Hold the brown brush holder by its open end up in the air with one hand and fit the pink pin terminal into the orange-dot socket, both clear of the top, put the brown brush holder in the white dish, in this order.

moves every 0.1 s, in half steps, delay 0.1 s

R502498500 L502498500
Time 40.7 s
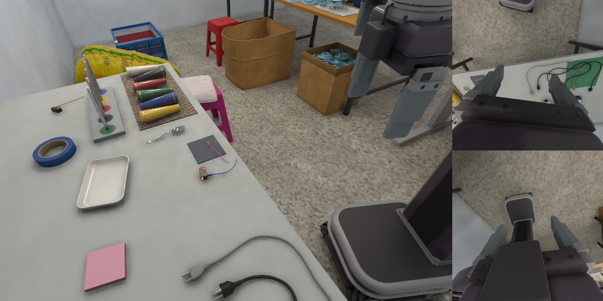C543 R588564413501600500490500600094e632454425 L552557328500600499509499400094e612466332

B502499501
B507497503
B515495506
B522492508
B529489511
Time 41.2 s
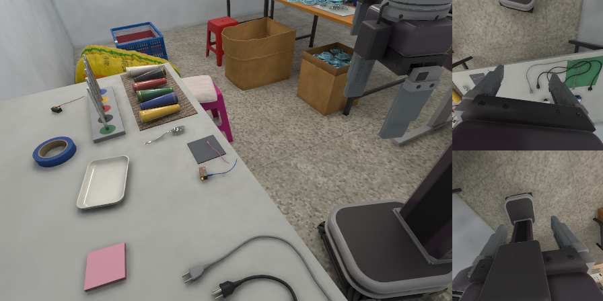C543 R584564413500600500489500599094e628454425 L549556328500600499510499400094e609467333

B536487514
B543485516
B548482518
B553481521
B558480522
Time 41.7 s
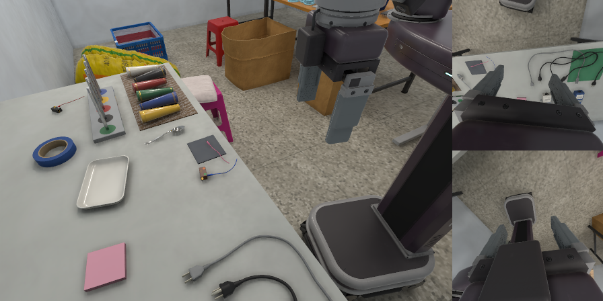C543 R559564413500600501483500599094e605454428 L529557326500600499516499401094e591466335

B561478523
B564477525
B566477526
B567477526
B568476526
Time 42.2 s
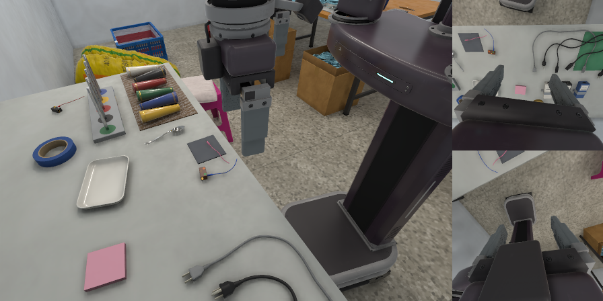C543 R521564411501600500474500597094e567454430 L499557322500600499525499403094e561467336

B568476526
B566477525
B563478524
B560478523
B556480522
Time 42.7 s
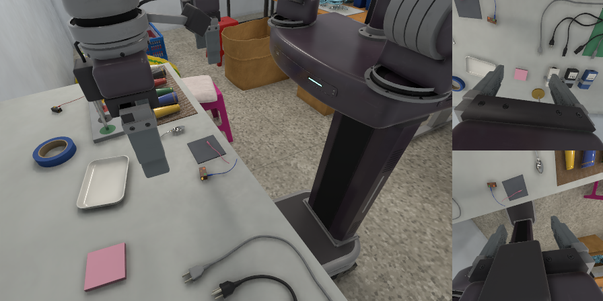C543 R483564405501600501465500594094e526454428 L469557314500600499534499406094e529466334

B552482520
B547483518
B541485516
B534487513
B528490510
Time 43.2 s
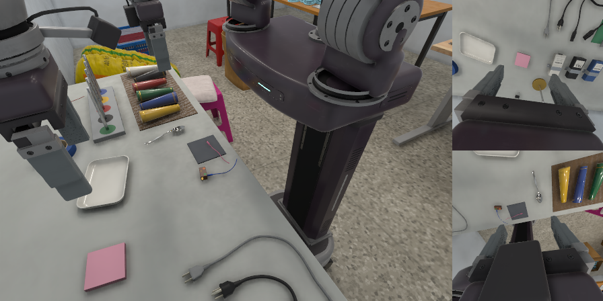C543 R455564399501600501459500591094e495454425 L448557307501600499540499408094e506466331

B521493508
B513495505
hold
hold
hold
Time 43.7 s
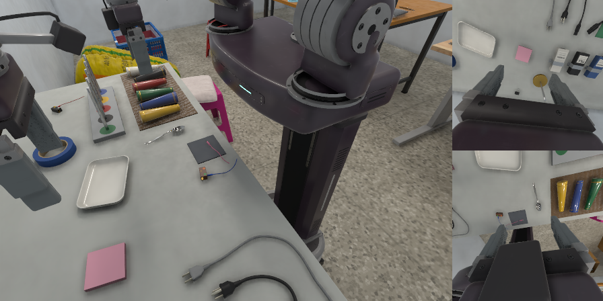C543 R447564396501600501457500590094e485454423 L441557304501600499542499409094e497466329

hold
hold
hold
hold
hold
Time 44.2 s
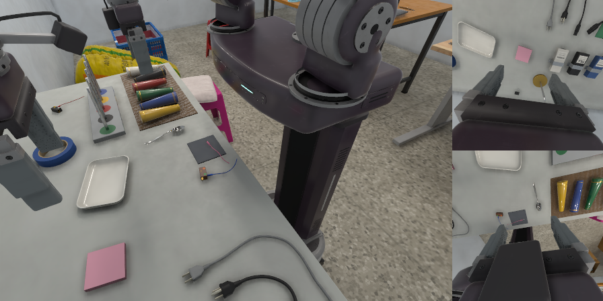C543 R447564396501600501457500590094e484454423 L442557304501600499542499409094e497467329

R505504503500494500460 L508502506500496500460
R508512502500488500460 L514510513502492501460
R510522502500482500460 L522520524502484501460
R514530504500474500464 L533530533503478499474
R518540504500466500500 L545542545504470500500
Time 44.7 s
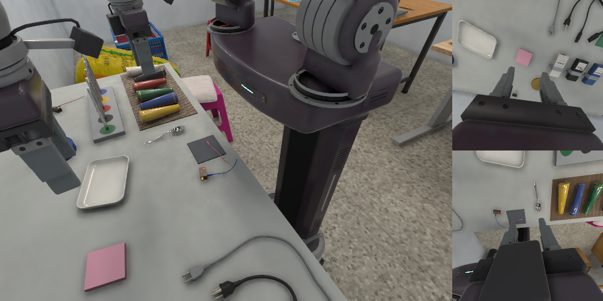C543 R449568396501600501448500585032e483455422 L445560308500600500550500413039e498466330

R522546506499460502500 L553552556504462500500
R523550507499458502500 L559562563507456499500
R523552507500456500500 L561570568507452499500
R524552505500456500500 L560576570507450499500
R524552505497456501500 L557578571508452497500
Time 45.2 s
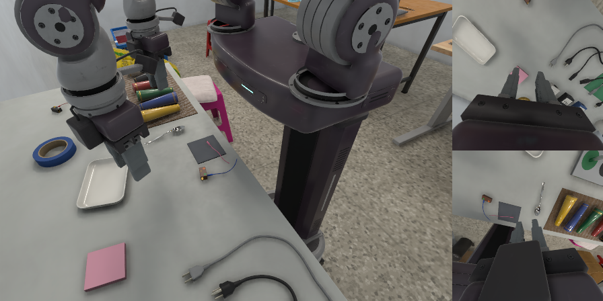C543 R454581398501600501419500559020e477459415 L459577324499600505579504439036e500465334

R527554508497452501500 L555578570508452497500
R532558511500448500500 L553580571508450497500
R540564514500442500500 L548582571508450497500
R544568519499436502500 L546582570509452495500
R548568520499434502500 L539574567509456495500
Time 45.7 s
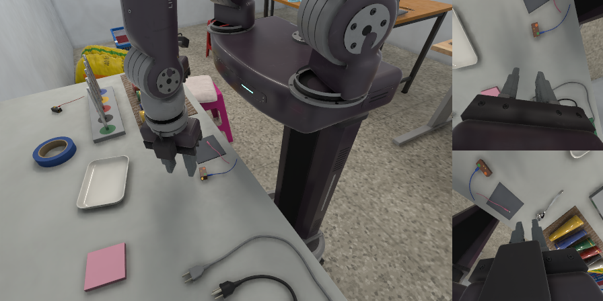C543 R463598400501600500401501513020e468469406 L473600343499599511598503481036e492474339

R549566523499434502500 L533568562508460497500
R543558520500442500500 L524556553507466499500
R536548517500452500500 L513544544507474499500
R525532512499466502500 L505528531504484500500
R516518508497480501500 L502516519504490502500
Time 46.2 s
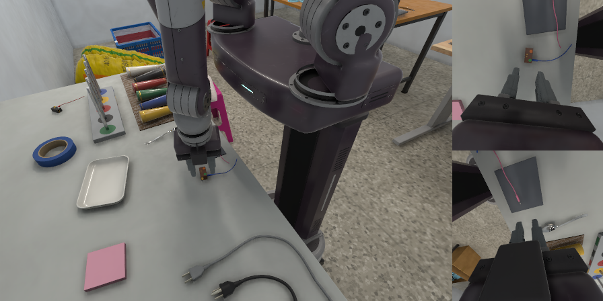C543 R473614406500600501408500461020e462487394 L480616357498599516599500513036e495491347

L499506511
R504502502500498500500 L500500504502500501500
hold
hold
L497510505500498500500
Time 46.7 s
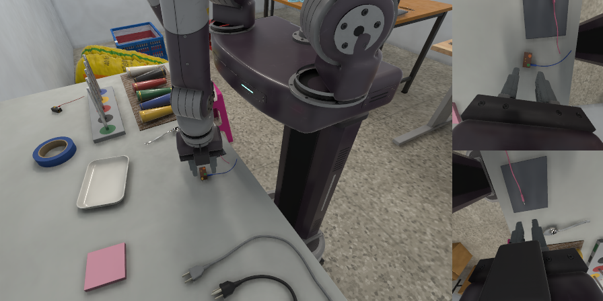C543 R475615406500600500411500455020e462491393 L480618359497599517599500516036e496493348

L496522509500496500500
L495526511500496500500
L496526509500496500500
R502498501 L497520505
L499514502
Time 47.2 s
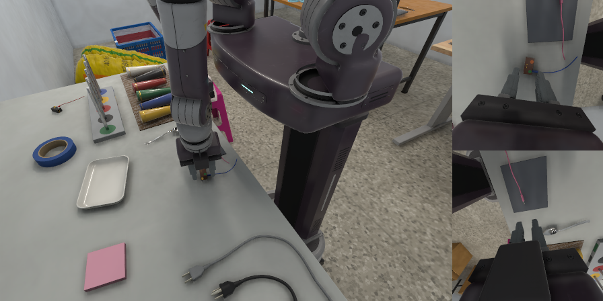C543 R475615406500600500410500455020e462491393 L479623361497599517598499519036e494499350

L500508500
L502506501
hold
hold
hold
hold
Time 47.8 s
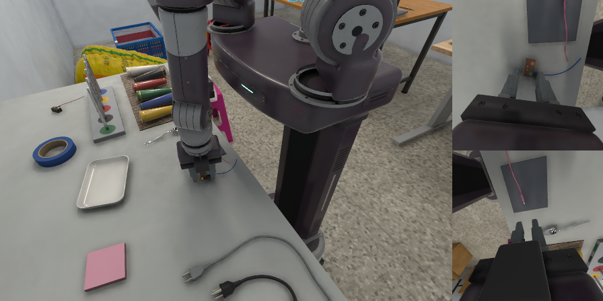C543 R475615406500600500410500455020e462491393 L479626361497599517598500519036e494501350

hold
L502498501
hold
hold
L503502499
L504506500500500500464
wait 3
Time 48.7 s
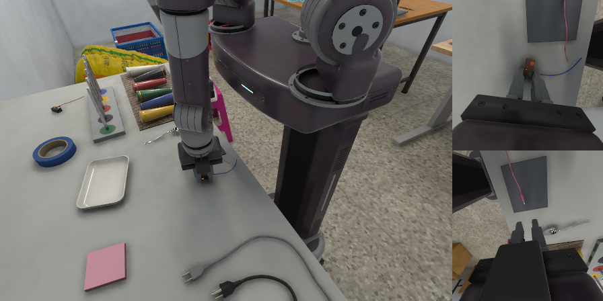C543 R475615406500600500410500455020e462491393 L479627361497599517598499519018e494502350

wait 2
L501494498
L500488500
L496478500502502501500
L490466502504508502500
R504500495 L479454503505514503500
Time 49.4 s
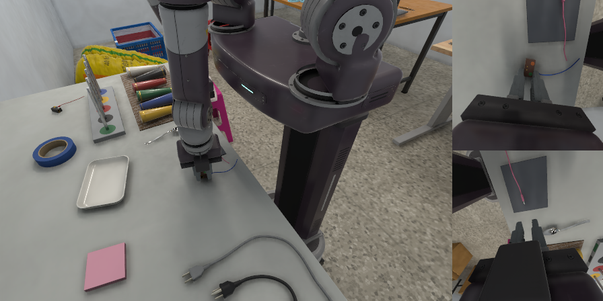C543 R475615406500600500410500455020e462491393 L479625361497598517598500519018e494500350

R509502486 L464444505508522502500
R514502476500502500500 L451436506512530503500
R519504465 L441434508515534505500
R526506455 L431434510517538506500
R528506449498502499500 L428436508516542508500
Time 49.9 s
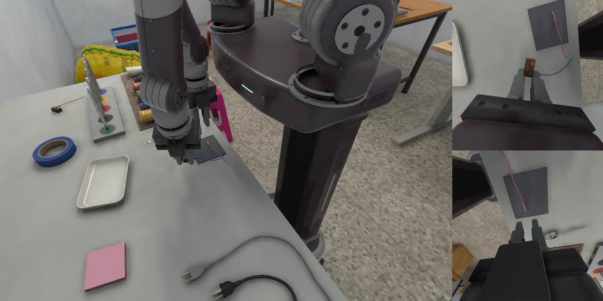C543 R477616402500600500410500456020e468491387 L468609362498596526600503496018e490487347

R527506453 L432442508516538508500
R523506460499502497500 L438450509514534507500
R516502470 L448460507512528508500
R510500483 L460468505510520507500
R505500494 L473476505507514503500
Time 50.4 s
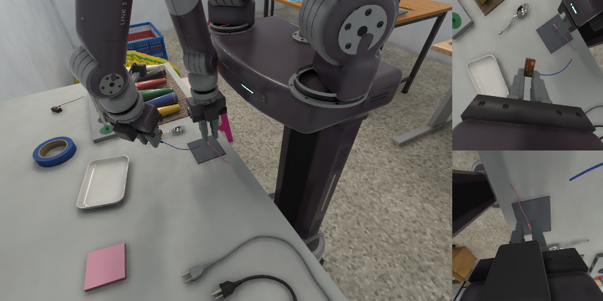C543 R483618390500600500409500458020e479492379 L450595364503592538593512465018e486483344

R503500499 L485484504505510503500
L495494502
L497496501
hold
L502498501
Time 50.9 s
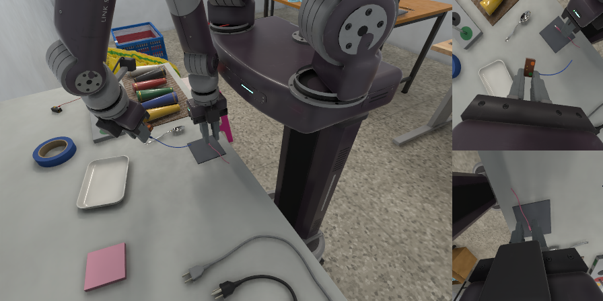C543 R484618389500600500409500458020e480492379 L446592364504591542590515459018e485484343

hold
hold
R502498501
R504498502
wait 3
R498508508499498502500
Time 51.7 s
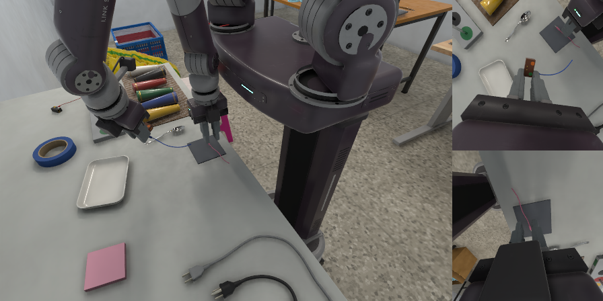C543 R484618389500600500409500458020e480492379 L446591364504591542590515459018e485484343

R495518515499492502500
R491530520500488500500
R492536523502486501500
R494530517501490503500
R498520510499494502500
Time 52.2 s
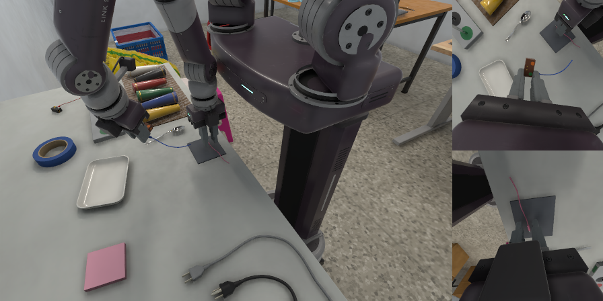C543 R482625394500600500414500450020e475499378 L446591364504591542590515459018e485484343

R500514504
R502510501
R502508501
R502506501
hold
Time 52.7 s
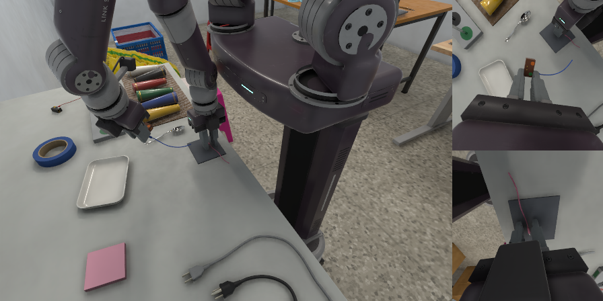C543 R482629394500600500414500448020e474504377 L446591364504591542590515459018e485484343

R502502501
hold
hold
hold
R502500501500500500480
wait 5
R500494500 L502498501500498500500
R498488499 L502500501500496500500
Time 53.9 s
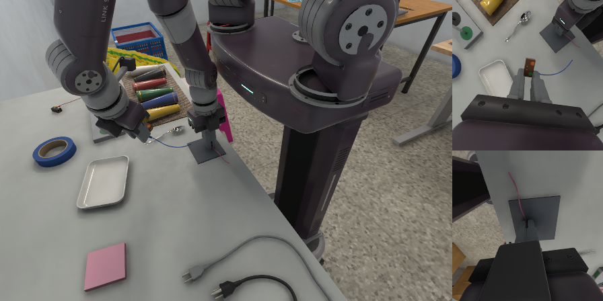C543 R482629394500600500414500448004e474504377 L446591364504591542590515459018e485484343

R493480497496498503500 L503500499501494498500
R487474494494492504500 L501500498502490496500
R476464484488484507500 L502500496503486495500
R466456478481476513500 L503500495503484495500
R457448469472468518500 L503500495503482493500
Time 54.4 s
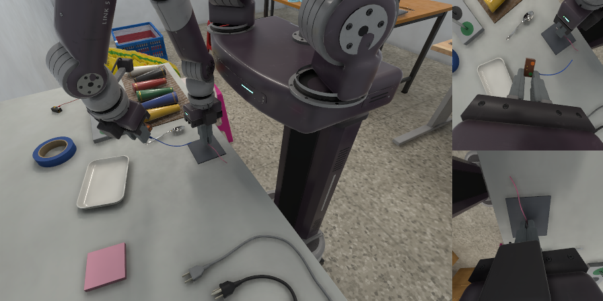C543 R478623392497600495418495443005e472498380 L446592363503590543593513466018e484484342

R451442464466458521500 L503500495503480493500
R449436458461450526500 L501500494502480490500
R452428455458446529500 L502500492502482490500
R461424455455446530500 L503502493503482493500
R472422456454446527500 L504502495503482493500
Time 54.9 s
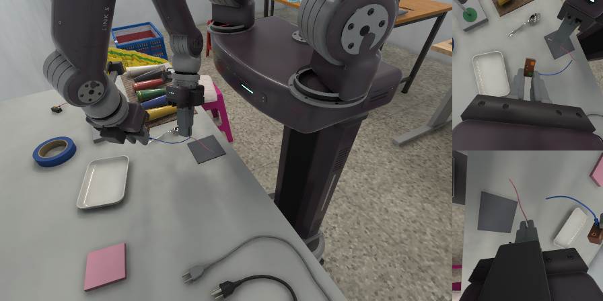C543 R467609383488593465445464424004e465486396 L446592362503589546598507481018e484485340

R482430458460452523500 L502500496503486495500
R487442463466460520500 L502498496502490496500
R488460465473468516500 L504500497502492496500
R490478469481478511500
R492494474489488506500
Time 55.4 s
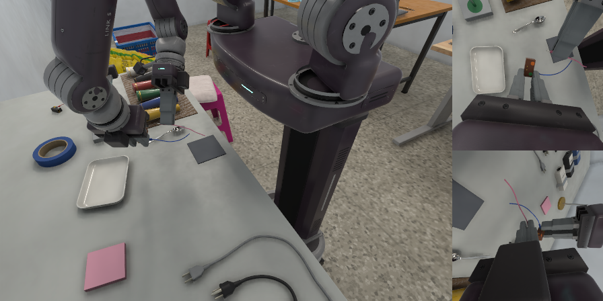C543 R461591371494570429492429430004e459481410 L447593360501587549600501495018e484485338

R494504480494494504500
R495508487
R497504492
R500502496
hold
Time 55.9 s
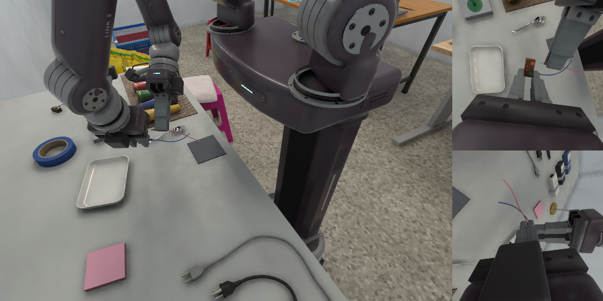C543 R459591366496566425498425434004e457484408 L447593360501587549600501496018e484485338

hold
L500498500
hold
R499500502
R495500502
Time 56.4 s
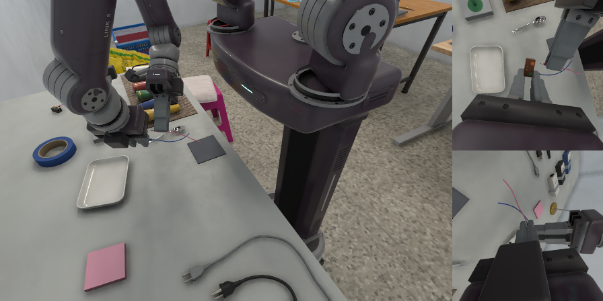C543 R459591366496566425498425434004e457484408 L446593360501587549600501496018e484485338

R493502501
R496502500501498498500
R499500502
R501498503500500500500
R502498501
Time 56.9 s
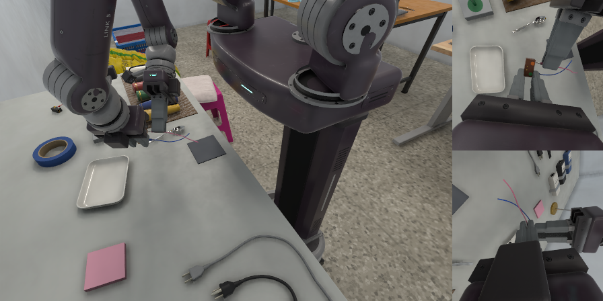C543 R457592366497566425498425434004e456484408 L446593360501587549600501496018e484485338

hold
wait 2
R501500498
hold
R501500498500498500500
hold
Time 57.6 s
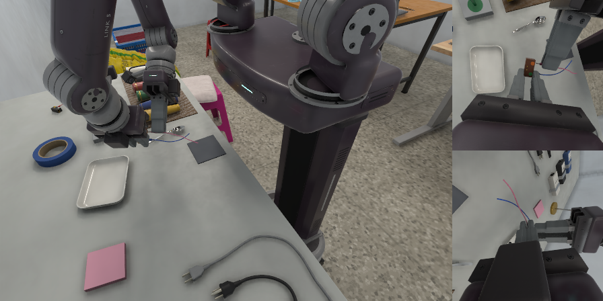C543 R457592366497566425498425434004e456485408 L446593360501587549600501496018e484485338

hold
hold
R502496501499500502500
R499496502
R497498501
R496500500
